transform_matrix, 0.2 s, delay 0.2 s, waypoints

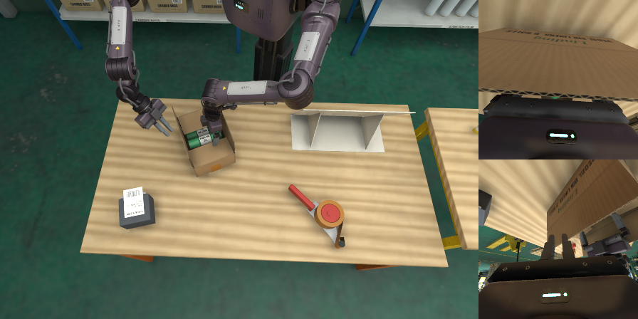R 579 -91 214, -2 58 -82, -100 -2 1, 14. L 449 5 106, 14 -10 -98, 60 80 0, 110. Base. Camera 881 438 1153, -34 -23 -91, -54 84 -1
right matrix: 0.012 -1.000 -0.018 0.579 -0.817 -0.020 0.576 -0.091 -0.576 0.007 -0.817 0.214; gripper: 0.014
left matrix: -0.788 0.600 0.140 0.449 0.592 0.800 -0.101 0.005 -0.173 0.003 -0.985 0.106; gripper: 0.110
base: 0.000 0.000 0.000

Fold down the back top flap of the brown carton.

right matrix: 0.023 -1.000 -0.018 0.574 -0.821 -0.030 0.570 -0.067 -0.570 0.002 -0.822 0.199
left matrix: -0.785 0.604 0.138 0.448 0.595 0.797 -0.109 0.007 -0.176 -0.003 -0.984 0.105
base: 0.000 0.000 -0.001
